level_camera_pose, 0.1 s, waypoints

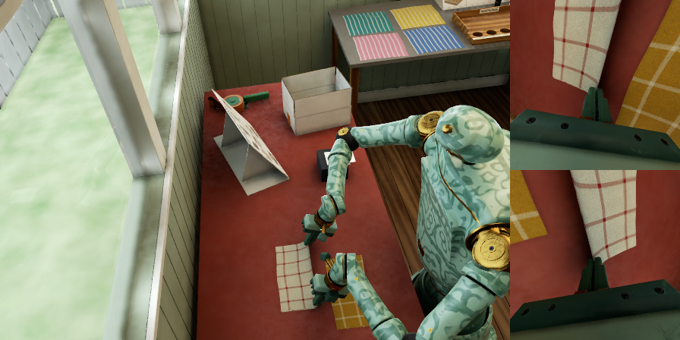R 47 1327 973, -42 91 -1, -91 -42 -5, 2. L 56 1330 738, -42 91 0, 91 42 5, 2. Base. Camera 1353, -8 70 71, 99 11 0
R512832493458591499409458495002 L514832435458591500591542505002 B500500500

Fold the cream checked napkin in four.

R513833494456590499410456495000 L516833435458591500591542505000
